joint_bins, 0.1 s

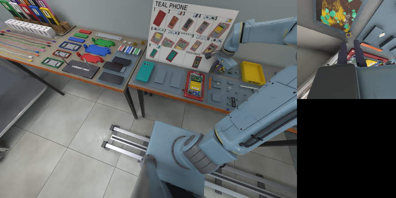R joints 31 28 36 99 -38 69 47, 552 -41 868, 0 0 -100, -81 -59 0, 17. Torso joints 342. Base. Camera 1 204 1310, 44 14 -89, 31 -95 0

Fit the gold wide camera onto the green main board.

127 128 128 128 126 128 126 59 128 128 128 128
